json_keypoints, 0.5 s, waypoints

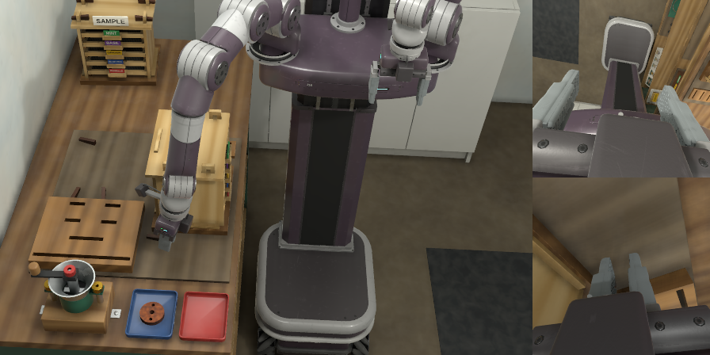R 420 -421 48, -5 -19 -98, 96 -27 1, 20. L 274 86 413, 0 0 -100, 0 -100 0, 94. Base. Camera 1536 -192 1457, -69 0 -72, -3 100 3
{"right": {"points": [425.8, -399.1, 166.0, 401.0, -416.0, 48.1, 439.3, -426.7, 48.4]}, "left": {"points": [274.1, 85.9, 532.9, 273.9, 29.0, 412.8, 273.9, 143.0, 412.9]}, "base": [0.0, 0.0, 0.000]}

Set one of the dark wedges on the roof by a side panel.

{"right": {"points": [430.6, -427.2, 179.0, 385.2, -427.9, 66.2, 423.2, -436.4, 57.9]}, "left": {"points": [273.8, 86.1, 532.8, 273.7, 29.3, 412.8, 273.7, 143.3, 412.9]}}
